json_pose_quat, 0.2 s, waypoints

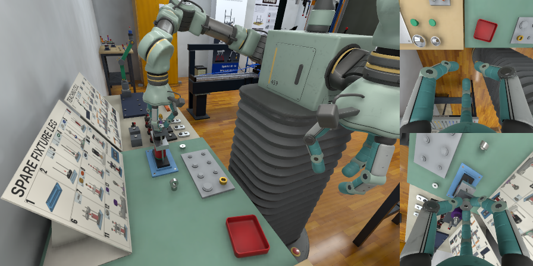R 524 -79 193, 0 -8 -100, 100 -1 0, 18, tips 0 -17 145, 14 9 145, -16 9 146. L 328 367 302, -1 -1 -100, 49 -87 0, 36, tips 0 26 146, 22 -13 147, -22 -13 147. Base. Camera 630 490 505, -35 -79 -51, -92 38 4
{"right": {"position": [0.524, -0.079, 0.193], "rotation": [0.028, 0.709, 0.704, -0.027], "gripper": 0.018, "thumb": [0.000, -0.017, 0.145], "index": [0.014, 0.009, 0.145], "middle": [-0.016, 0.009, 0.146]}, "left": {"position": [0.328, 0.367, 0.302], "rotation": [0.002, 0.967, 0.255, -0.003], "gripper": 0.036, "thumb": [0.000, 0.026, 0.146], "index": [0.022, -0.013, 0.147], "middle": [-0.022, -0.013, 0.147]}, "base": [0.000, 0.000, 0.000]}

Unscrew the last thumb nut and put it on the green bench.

{"right": {"position": [0.523, -0.079, 0.196], "rotation": [0.029, 0.703, 0.710, -0.028], "gripper": 0.003, "thumb": [0.000, -0.008, 0.142], "index": [0.002, 0.001, 0.138], "middle": [-0.002, 0.000, 0.138]}, "left": {"position": [0.328, 0.366, 0.302], "middle": [-0.023, -0.013, 0.147]}}
